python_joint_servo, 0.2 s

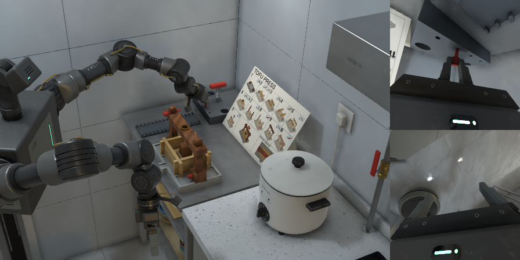R joints 126 17 -130 103 -73 17 150, 548 -266 137, 11 -31 -94, 23 -92 33, 110. L joints 105 55 -121 71 -60 -29 -21, 636 678 80, 39 60 -70, -83 56 1, 17. Torso joints 650. Base. Camera 777 -1365 1316, -8 82 -56, 100 9 0
right.servo_j([2.194, 0.298, -2.277, 1.794, -1.272, 0.304, 2.626])
right.gripper.move(0.110)
left.servo_j([1.828, 0.967, -2.108, 1.236, -1.053, -0.509, -0.368])
left.gripper.move(0.017)
torso.move(0.650)
base.move(0.000, 0.000, 0.000)

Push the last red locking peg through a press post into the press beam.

left.gripper.move(0.008)
